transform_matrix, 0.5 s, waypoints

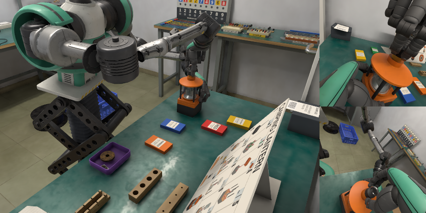R 443 82 183, 0 0 -100, -42 91 0, 25, tips 15 27 124, 24 67 125, 6 66 126, -10 40 66, -21 39 59. L 444 98 60, -17 -82 -55, -98 20 0, 70, tips 15 -5 125, 23 -90 127, 6 -90 125, -10 -43 56, -22 -42 51. Base. Camera 616 -802 561, -28 81 -52, 95 32 -1
right matrix: -0.906 -0.424 -0.003 0.443 -0.424 0.906 -0.001 0.082 0.003 0.001 -1.000 0.183; gripper: 0.025; thumb: 0.015 0.027 0.124; index: 0.024 0.067 0.125; middle: 0.006 0.066 0.126; ring: -0.010 0.040 0.066; little: -0.021 0.039 0.059
left matrix: -0.116 -0.979 -0.168 0.444 -0.537 0.204 -0.818 0.098 0.836 -0.005 -0.549 0.060; gripper: 0.070; thumb: 0.015 -0.005 0.125; index: 0.023 -0.090 0.127; middle: 0.006 -0.090 0.125; ring: -0.010 -0.043 0.056; little: -0.022 -0.042 0.051
base: 0.000 0.000 0.000

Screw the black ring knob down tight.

right matrix: -1.000 0.023 0.002 0.443 0.023 1.000 0.000 0.082 -0.002 0.000 -1.000 0.183; gripper: 0.004; thumb: 0.018 0.051 0.115; index: 0.022 0.054 0.122; middle: 0.005 0.052 0.120; ring: -0.010 0.040 0.063; little: -0.021 0.039 0.057
left matrix: -0.116 -0.979 -0.168 0.444 -0.537 0.204 -0.818 0.097 0.835 -0.005 -0.550 0.059; gripper: 0.056; thumb: 0.014 -0.030 0.123; index: 0.023 -0.078 0.127; middle: 0.006 -0.078 0.123; little: -0.021 -0.041 0.052
base: 0.000 0.001 0.001
